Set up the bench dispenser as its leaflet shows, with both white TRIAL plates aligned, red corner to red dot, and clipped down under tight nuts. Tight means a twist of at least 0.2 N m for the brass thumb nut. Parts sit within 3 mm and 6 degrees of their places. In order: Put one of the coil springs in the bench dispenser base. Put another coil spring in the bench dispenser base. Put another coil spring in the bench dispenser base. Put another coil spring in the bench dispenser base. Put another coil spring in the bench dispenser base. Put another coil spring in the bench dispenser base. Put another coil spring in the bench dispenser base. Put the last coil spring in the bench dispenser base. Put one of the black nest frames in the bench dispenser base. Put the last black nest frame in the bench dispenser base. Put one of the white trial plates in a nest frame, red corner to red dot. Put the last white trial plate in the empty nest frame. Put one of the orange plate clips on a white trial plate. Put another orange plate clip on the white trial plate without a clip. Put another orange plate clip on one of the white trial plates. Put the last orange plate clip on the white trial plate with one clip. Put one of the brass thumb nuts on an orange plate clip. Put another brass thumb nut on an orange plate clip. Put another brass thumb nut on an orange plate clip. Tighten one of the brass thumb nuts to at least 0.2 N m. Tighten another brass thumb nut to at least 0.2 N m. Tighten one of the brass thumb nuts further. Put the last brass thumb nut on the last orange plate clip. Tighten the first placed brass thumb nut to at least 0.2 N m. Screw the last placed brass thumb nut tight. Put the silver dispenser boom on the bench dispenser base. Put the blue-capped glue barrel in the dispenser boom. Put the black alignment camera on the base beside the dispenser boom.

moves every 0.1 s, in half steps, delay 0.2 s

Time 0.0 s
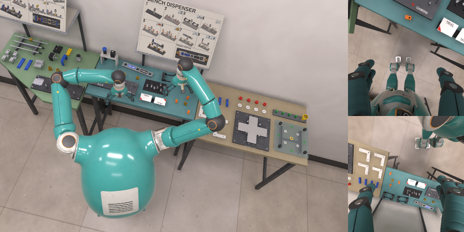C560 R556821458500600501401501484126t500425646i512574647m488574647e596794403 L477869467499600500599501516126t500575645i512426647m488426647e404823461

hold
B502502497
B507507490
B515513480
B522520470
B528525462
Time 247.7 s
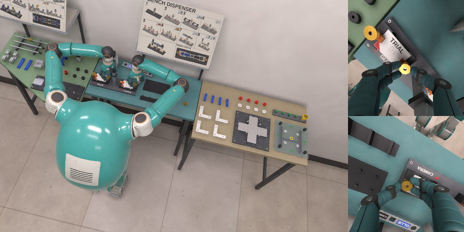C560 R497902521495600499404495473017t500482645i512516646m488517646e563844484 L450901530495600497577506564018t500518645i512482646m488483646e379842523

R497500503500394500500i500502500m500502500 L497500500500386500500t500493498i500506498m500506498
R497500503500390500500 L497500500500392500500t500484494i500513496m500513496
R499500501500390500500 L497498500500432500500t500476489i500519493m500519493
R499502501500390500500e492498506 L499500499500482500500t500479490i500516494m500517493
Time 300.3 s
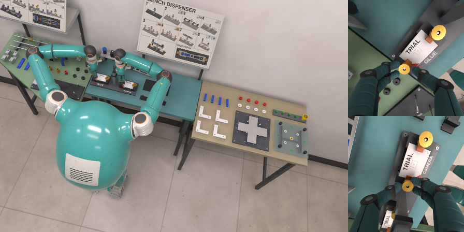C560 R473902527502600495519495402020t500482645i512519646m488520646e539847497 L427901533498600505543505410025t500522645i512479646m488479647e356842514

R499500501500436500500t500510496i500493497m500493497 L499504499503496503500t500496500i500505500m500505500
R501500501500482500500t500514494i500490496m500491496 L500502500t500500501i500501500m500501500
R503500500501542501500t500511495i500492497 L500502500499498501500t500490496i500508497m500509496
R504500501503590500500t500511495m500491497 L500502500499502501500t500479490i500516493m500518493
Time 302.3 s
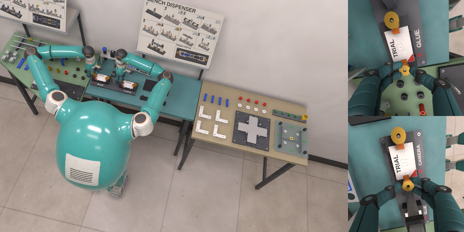C560 R473902527499600495478495402021t500482644i512520646m488521646e541848497 L427902534502600507452507413013t500515644i512485646m488485646e353842512

R500500500
R500500500500496500500
hold
Rm500498499
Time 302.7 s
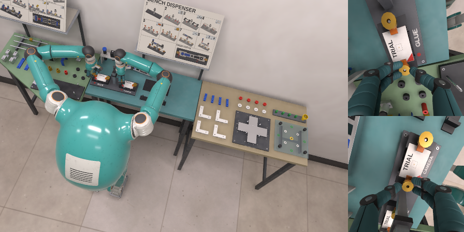C560 R473902527502600495518495402021t500482644i512519646m488521646e539847497 L427902534501600506450506413013t500515644i512485646m488485646e354843512

R500500500500494500500t500501501i500497501m500499500 Lt500480490i500516493m500517493
R500500500500452500500t500501500i500499500m500497499 L500498500500504500500t500493497i500506498m500506498
R499500499500416500500t500509497i500492498m500491498 L499498501500500500500t500501500i500499500m500499500
R499500499500436500500t500517492i500487494m500485495 L499498501501468499500t500502500i500498500m500498500e499492499
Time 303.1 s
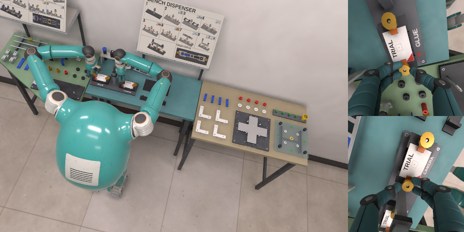C560 R473902527502600495525495403020t500482645i512518647m488520646e539847497 L427902534501600506450506414014t500516644i512485646m488485646e354843512

R500500500500482500500t500514494i500490496m500488496 L500500500501432499500t500502500i500498500m500497500
R501500501500542500500t500511496i500494498m500490497 L500500500500416500500
R501500501500590500500i500495499 L503500500499414499500
R503498500500612500500t500510497 L503500500501414499500
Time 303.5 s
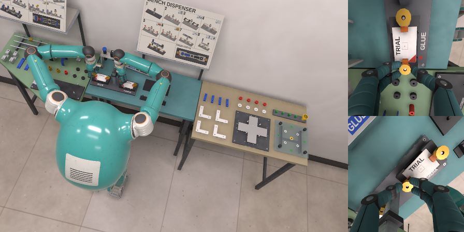C560 R473902527504600496554495416014t500485644i512514645m488518646e538847498 L427902534500600507481507402020t500519644i512482646m488482646e354842512

R503500500500608500500i500494498 L501500501501418499500e507492504
R501500501500566500500t500511495i500492497m500488496 L501500501501450499500t500499500
R500500500500522500500 L500500500500484500500
hold
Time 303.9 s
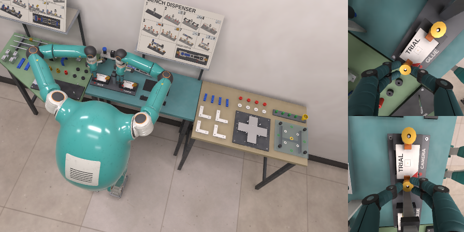C560 R474902527500600495481495402015t500485644i512515646m488519646e540848497 L427902534497600507541507409021t500519644i512482646m488481646e356841514

Rt500507497i500495498m500491497
R499500501500508500500i500496499 L500500500500500500500t500502501i500503500m500504500
R500500500501548499500t500505498i500497499m500492497 L500498500500498500500i500504500
R501500501501584499500m500494498 L501498501500496500500i500501501
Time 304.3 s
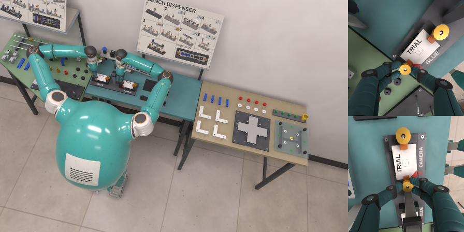C560 R474902527499600495476495403015t500485644i512515646m488519646e541847497 L427902534496600506544507410020t500519645i512482646m488481646e356841514

R501500501500564500500t500502499i500499499m500498499 Lt500496499i500503499m500503499
R499500501500518500500t500499500i500500499m500501500 L501500499500498500500t500484493i500511495m500512495
R497500503500460500500t500498500i500501500m500502500 Lt500474487i500520491m500520491
R497500503500410500500t500498500i500502500 L500500500500502500500t500480490i500516493m500517492
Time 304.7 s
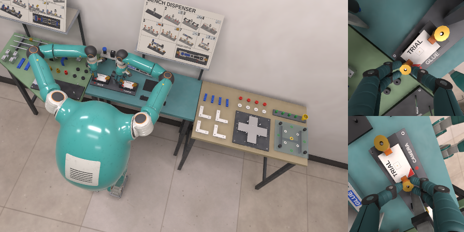C560 R474902526498600496439495421017t500484644i512517646m488520646e542847496 L427901534496600506545507411018t500519645i512484646m488483647e357841514

R497500503500388500500 L500498500500528500500t500482493i500515495m500516494
R497500500499386501500t500500501i500501500m500496500 L500498500499554501500t500483493m500515494
R497500500499386501500i500501500 L503500500499566501500i500515494
R497500500500394500500t500503499i500497499m500496499 L503502500500564500500t500481491i500519492m500515494
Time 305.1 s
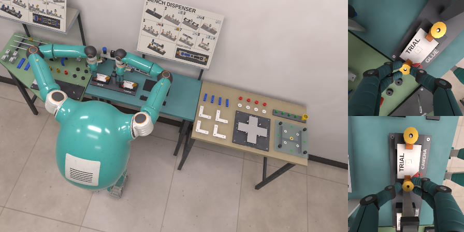C560 R473902527501600495500495400021t500482644i512519646m488521646e540848497 L427901534497600507533507406014t500516644i512484646m488486645e356841514

R500500500500434500500t500513494i500489497m500490496 L503506500499542499500t500485494i500514494m500513495
R501500501500478500500t500519491i500484495m500485494 Lt500487494
Rt500513495i500490497m500490496 Li500514494m500514494
R501500501m500489497 Lt500486493
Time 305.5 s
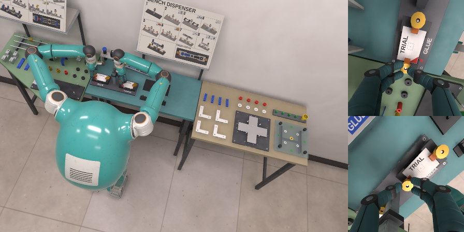C560 R473902527504600496558494419016t500484644i512516645m488518646e538848498 L427900534499600507497507400006t500511642i512487645m488488645e355841513

R501500501500500500500e504492498 L504508498500506500500t500485492i500515493m500515493
R501500501500498500500t500511496i500493498m500491497 L504508498500526500500
R501500501500504500500t500510496 L503508497500544500500t500483491i500517492m500516492
R504500501500546500500t500511496m500490497 L504508498500534500500
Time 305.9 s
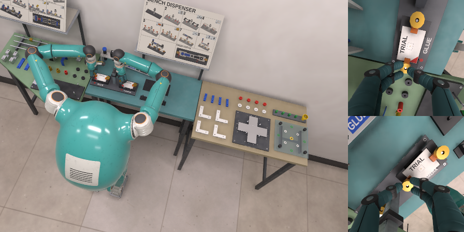C560 R473902527504600496559495419015t500485644i512516645m488518646e538847498 L427900534499600507490507401006t500511642i512487646m488488645e355841513

R504500501500584500500t500509496i500494498m500492497
R504500501500562500500t500509497 Lt500482491i500520491m500517492
R501500501500522500500t500510496 Lt500482490m500518491
Rt500508497i500495498m500493497
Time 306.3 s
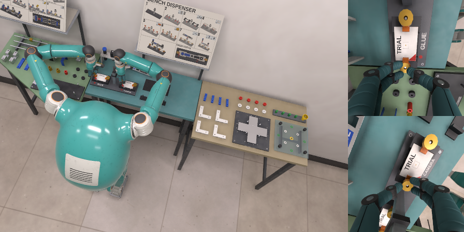C560 R473902527502600495524495403015t500484644i512516645m488518646e539847497 L426900534499600507477507403006t500510641i512485646m488488645e354842513

Ri500496499m500493498
hold
Ri500495499
R501500501500526500500t500507497
R504500501500572500500
R506502500501604501500
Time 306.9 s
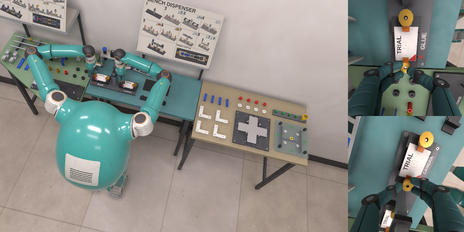C560 R473902527502600495520495402016t500485644i512516646m488518646e539847497 L426900534499600507477507403006t500510641i512486646m488488645e354842513

R506502500500614500500
R503500500500590500500t500503499i500497499m500496499
R501500501500546500500t500499500i500499500m500499500
R500500503500488500500t500499500i500502500m500502500
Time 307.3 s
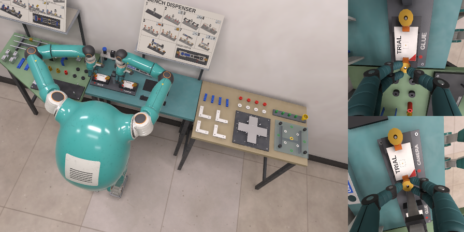C560 R474902527498600496454495412016t500485644i512516646m488518646e542847496 L426900534499600507477507403006t500510641i512486646m488488645e354842513

R499500504500430500500t500498500i500503500m500503500
R497502503500396500500
R499502501500386500500
R499500501499384501500t500499501m500499500
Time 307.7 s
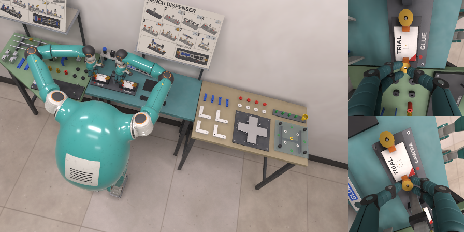C560 R473902527498600496458495410020t500483644i512519646m488520647e541847497 L426900534499600507477507403006t500510641i512486646m488488645e354842513

R499500499499384501500t500506499i500495499m500494499
R499502499500410500500t500515494i500488496m500486496
R500500500500456500500t500524488i500481493m500480492
R501500501500512500500t500518491i500488495m500485494
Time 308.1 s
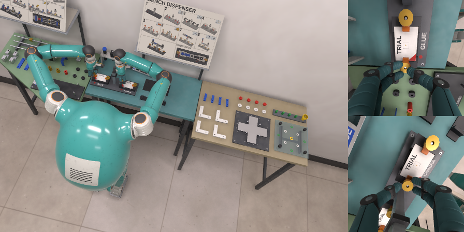C560 R473902527503600495542495409020t500482645i512519646m488520646e539848498 L426900534499600507477507403006t500510641i512486646m488488645e354842513

R504500501500570500500t500516493i500490497m500486495
R504500501500604500500t500510497i500495499m500490497e511494496
R504502501500614500500t500509497i500496499m500491497
R503502500501614499500t500511496i500494498m500489496
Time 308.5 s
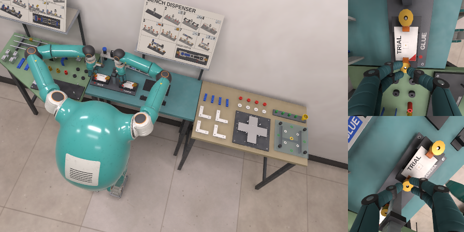C560 R473902527503600495537495407014t500485644i512514645m488518646e539848498 L426900534499600507477507403006t500510641i512486646m488488645e354842513

R503500500501614499500t500509497i500495499m500491497
R503502500500590500500t500505498i500497499m500495498
R501502501500546500500t500499500i500499500m500499500
R500502503500488500500t500498500i500501500m500501500
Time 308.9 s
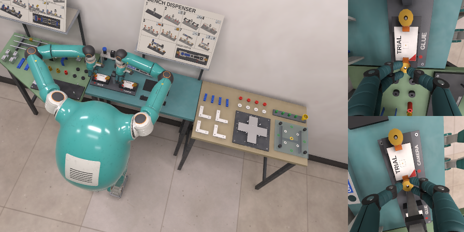C560 R474902527499600496454496411015t500485644i512515645m488518646e542847497 L426900534499600507477507403006t500510641i512486646m488488645e354842513

R499502504500430500500t500497500i500503500m500502500
R497502503499396501500m500502500
R497500503499386501500
R499500501500386500500t500499501i500501501m500499500
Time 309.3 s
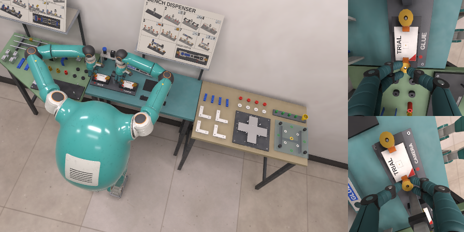C560 R474902527499600496458496409020t500482645i512518646m488520647e541847497 L426900534499600507477507403006t500510641i512486646m488488645e354842513

R499500501500386500500t500506498i500495499m500494498
R499502499499410501500t500516494i500488496m500487496
R500502500499456501500t500524488i500481492m500480492
R501500501500512500500t500517492i500487495m500485495
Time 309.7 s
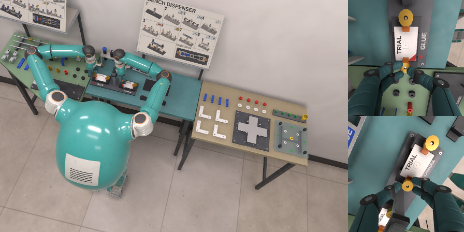C560 R473902527504600496549494413018t500483644i512517646m488519646e538848498 L426900534499600507477507403006t500510641i512486646m488488645e354842513

R504500501501570499500t500512496i500492498m500490497
R504502501501604499500t500511496m500489497e512494495
R504502501500614500500t500509497i500494499m500489497
R503502500500614500500t500511496i500493498m500488496
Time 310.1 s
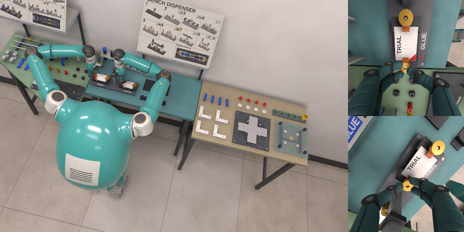C560 R473902527503600496537495407014t500486643i512514645m488518646e539848498 L426900534499600507477507403006t500510641i512486646m488488645e354842513

R503502500500614500500
R503502500501590501500t500506498i500496499m500494498
R501502501500544500500t500500499i500499500m500500501
R499502501500488500500t500498500i500501500m500502500
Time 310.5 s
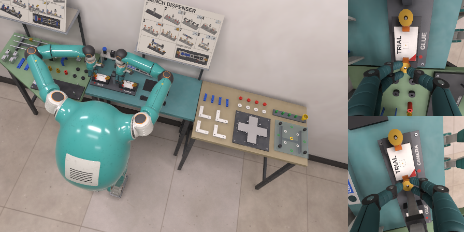C560 R474901527499600495453495412014t500486644i512515646m488518646e542847497 L426900534499600507477507403006t500510641i512486646m488488645e354842513

R497502503500430500500t500497500i500503500m500502500
R497502503500396500500
R497502503499386501500
R499500501499386501500t500501500i500498499m500497499
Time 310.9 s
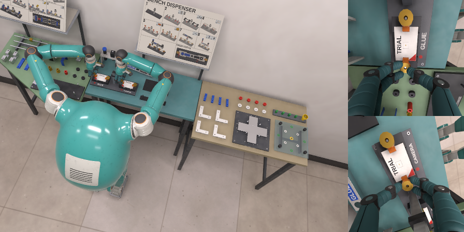C560 R474902527499600496458495409019t500483644i512517646m488520647e541847497 L426900534499600507477507403006t500510641i512486646m488488645e354842513

R499500501500386500500t500511497i500490497m500489497
R497500500500410500500t500520492i500483494m500482494
R500502500500454500500t500522489i500482493m500480492
R503502500500512500500t500517492i500487495m500484494
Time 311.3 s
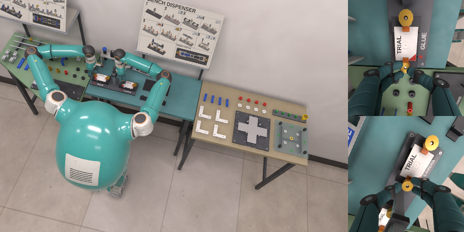C560 R473902527503600496542495409017t500484644i512517645m488519646e539848498 L426900534499600507477507403006t500510641i512486646m488488645e354842513

R504502501500570500500t500515493i500489496
R504506501500604500500t500507498i500492498m500490497
R504506501500616500500t500506498e511496496
R503508500500618500500t500504499i500494498m500492498
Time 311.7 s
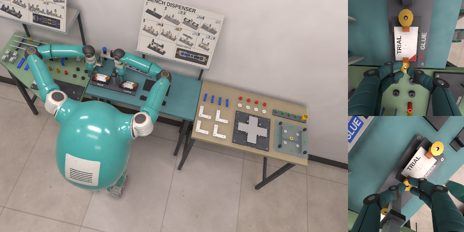C560 R473901527503600496539495408006t500491641i512512645m488516645e539847498 L426900534499600507477507403006t500510641i512486646m488488645e354842513

R503508500500618500500t500502499i500496498m500494498
R501508501500594500500t500501500i500497499m500495498
R500508503500548500500t500495502i500502500m500499500
R499508504500490500500t500489503i500507501m500504501
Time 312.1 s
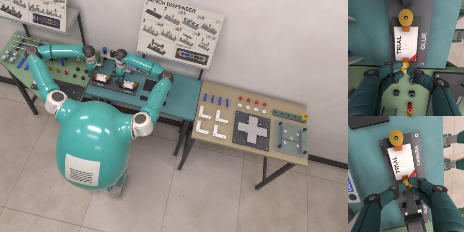C560 R474901526499600496455496411006t500491642i512512645m488516646e542847496 L426900534499600507477507403006t500510641i512486646m488488645e354842513

R498508506499434501500t500487504i500508502m500505501
R498508506499398501500t500486504i500509502m500505501
R499508501499386501500t500488504i500505501
R499502501499386501500t500503499i500496499m500497499
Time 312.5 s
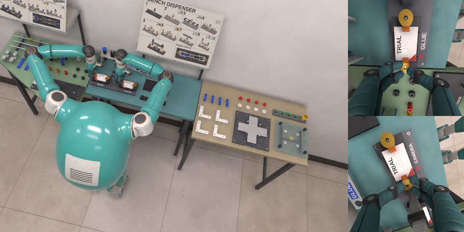C560 R473901527499600496458496409015t500486643i512517646m488518646e541847497 L426900534499600507477507403006t500510641i512486646m488488645e354842513

R499500501500386500500t500517494i500487496m500488496
R500500500500410500500t500505500i500496500m500497500
R500500500500454500500t500503499i500497499m500497499
R501500501500512500500t500512495i500490496m500489496
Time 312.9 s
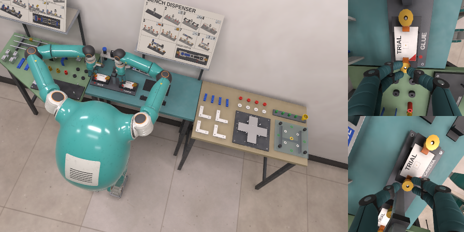C560 R473902527503600495542495409018t500483644i512517646m488518646e539848498 L426900534499600507477507403006t500510641i512486646m488488645e354842513

R503502503500570500500t500520490i500483493m500484493
R506500502500604500500t500517492i500486494m500486494
R504500501500614500500t500516493i500486495m500485495
R504502501501614499500t500514494i500488496m500486495e512492495
